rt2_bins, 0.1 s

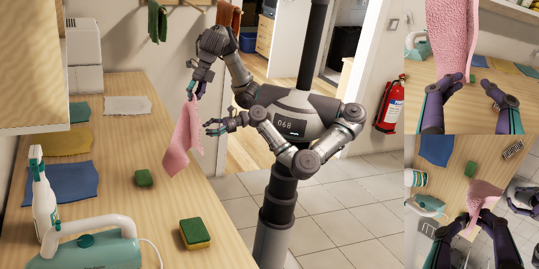R 360 -248 324, 21 -21 -96, -93 26 -26, 1, tips 0 -6 96, 8 7 97, -8 6 96. L 276 -230 191, 65 -74 -20, -72 -67 15, 23, tips 0 18 96, 8 -17 96, -8 -17 96. Camera 1260 206 740, -80 -37 -47, -45 89 6

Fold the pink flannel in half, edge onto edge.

0 128 128 128 128 128 128 255 128 128 128 128 128 128 128 128 128 128 128 128 128 128 128 182 128 128 128 128 128 128 128 128 128
